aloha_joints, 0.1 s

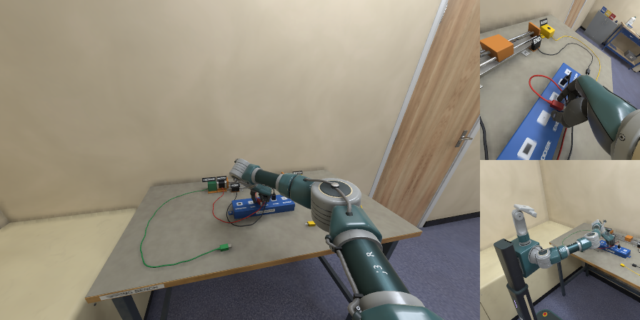R joints 95 30 -103 59 -118 94 -57, 705 -294 61, 18 1 -98, 0 -100 -1, 13, tips 15 27 125, 15 66 125, 6 43 74, -10 40 66, -21 39 59. Torso joints 614. Base. Head -17 23. Camera 143 -31 522, 88 -27 -39, -29 -96 0
[1.659, 0.530, -1.793, 1.036, -2.051, 1.638, -1.002, 0.13, 0.015, 0.027, 0.125, 0.015, 0.066, 0.125, 0.006, 0.043, 0.074, -0.010, 0.040, 0.066, -0.021, 0.039, 0.059, 0.614, 0.000, 0.000, 0.000, -0.296, 0.395]

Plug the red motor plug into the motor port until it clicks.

[1.659, 0.530, -1.793, 1.036, -2.051, 1.638, -1.002, 0.05, 0.015, 0.034, 0.125, 0.016, 0.061, 0.125, 0.006, 0.043, 0.074, -0.010, 0.040, 0.067, -0.021, 0.039, 0.060, 0.614, 0.000, 0.000, 0.000, -0.295, 0.393]
